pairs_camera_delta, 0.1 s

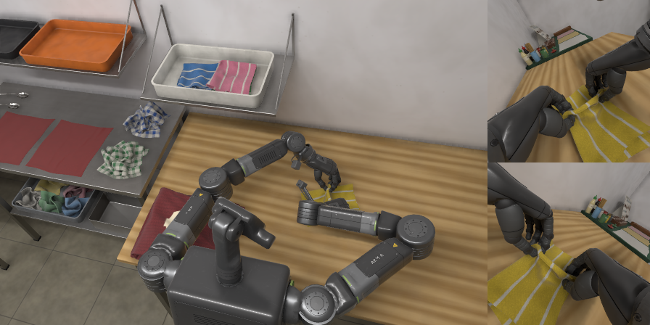R 316 175 1446, 13 38 92, 93 -37 2, 0, tips 16 42 122, 20 57 125, 4 57 124, -13 53 122, -27 55 109. L 299 92 1485, 17 81 57, -96 2 26, 0, tips 17 -44 121, 21 -59 125, 4 -59 125, -12 -54 120, -27 -56 109. Base. Camera 1293, -10 -62 -78

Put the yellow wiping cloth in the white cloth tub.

R: position x=-1 y=-4 z=-6 rotation rx=+0.0 ry=-0.2 rz=-0.1 grip=-1 thumb thumb_x=+2 thumb_y=+14 thumb_z=-5 index index_x=+0 index_y=-11 index_z=-4 middle middle_x=+0 middle_y=-3 middle_z=-1 ring ring_x=+0 ring_y=-1 ring_z=+0 little little_x=+0 little_y=-1 little_z=+0 | L: position x=+0 y=+0 z=+0 grip=+1 thumb thumb_x=+0 thumb_y=-11 thumb_z=-5 index index_x=+0 index_y=+10 index_z=-4 middle middle_x=-1 middle_y=+5 middle_z=-2 ring ring_x=+0 ring_y=+1 ring_z=+0 | base forward=+0 left=+0 turn_left=+0.0
